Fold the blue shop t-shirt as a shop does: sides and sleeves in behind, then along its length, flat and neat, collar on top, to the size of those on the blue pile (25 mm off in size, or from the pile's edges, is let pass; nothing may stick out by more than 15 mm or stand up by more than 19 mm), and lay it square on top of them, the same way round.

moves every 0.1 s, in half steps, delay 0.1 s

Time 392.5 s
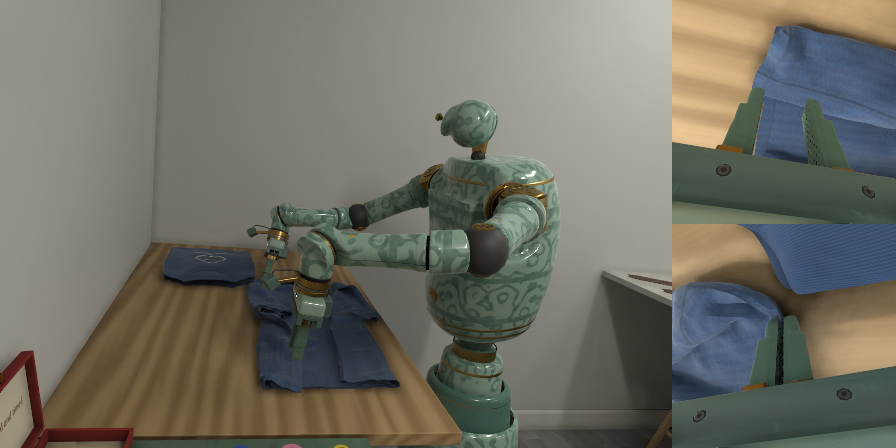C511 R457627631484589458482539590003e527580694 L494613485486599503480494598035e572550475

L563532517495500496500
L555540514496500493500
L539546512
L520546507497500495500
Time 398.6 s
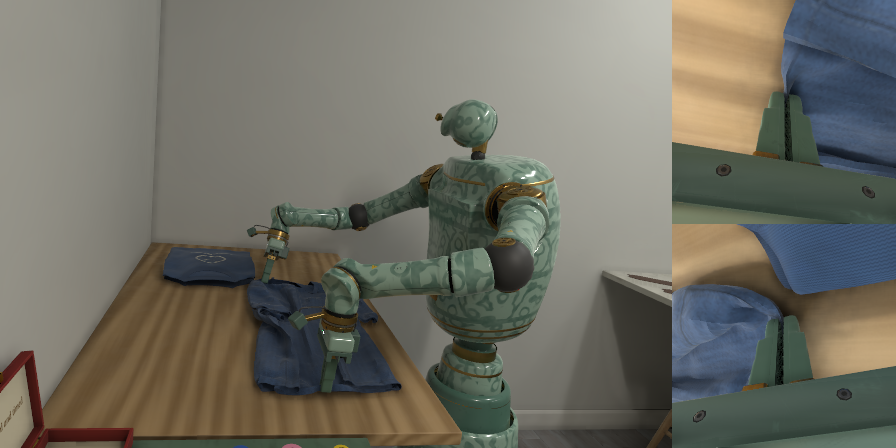C511 R457627631484589458482539590003e527580694 L509629481492600499480500598002e582554471

L505498488
L503498489
L503498489
L505498488
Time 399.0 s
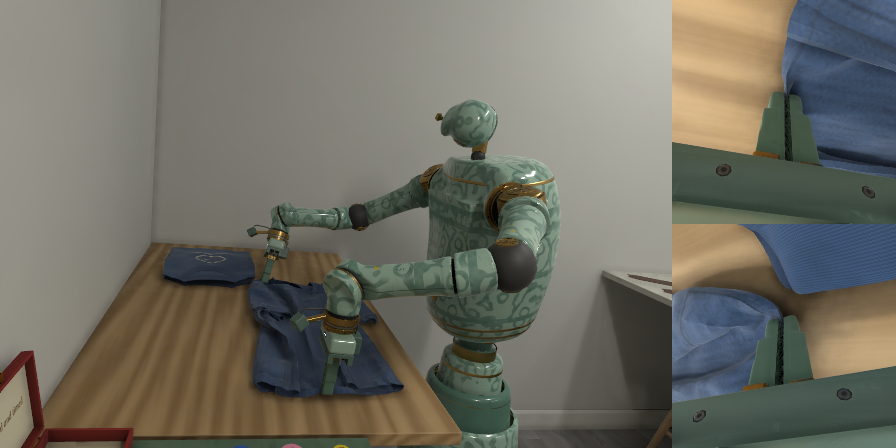C511 R457627631484589458482539590003e527580694 L510628479492600498481500598002e583554471

L505498488
L505500488
L503500489
L503498489
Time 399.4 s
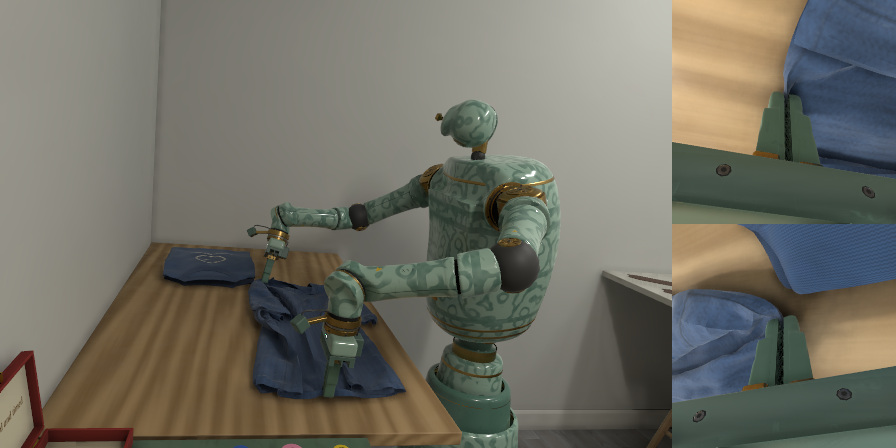C511 R457627631484589458482539590003e527580694 L511628476492600498481500598002e584554470

hold
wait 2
L500500500
hold
L501502502
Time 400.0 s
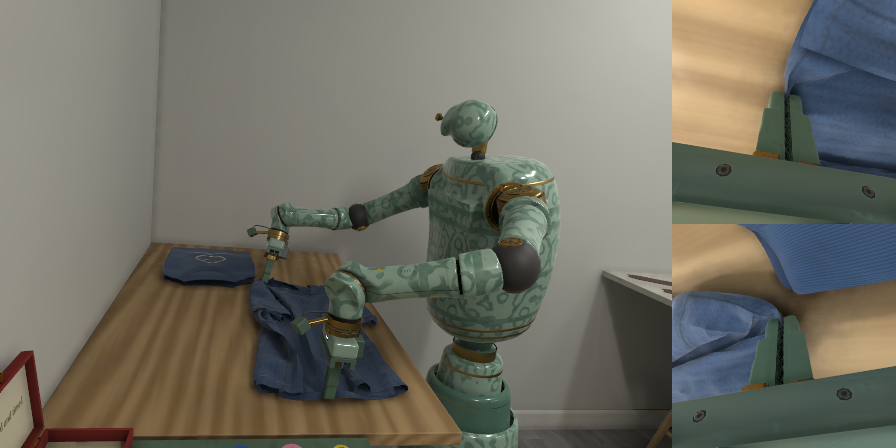C511 R457627631484589458482539590003e527580694 L511628475492600498481500598002e585554470

L501504506
L499504510503498498500
L499504510509498499500
L501502506515500503512
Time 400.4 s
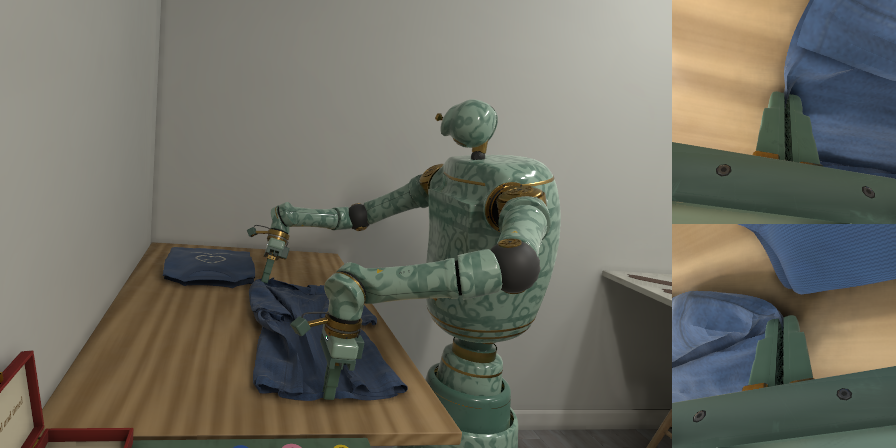C511 R457627631484589458482539590003e527580694 L511629476492600499480500598002e584554470

L503500498516500504500
L501498490514500504515
L501498486
L503496485503500501512
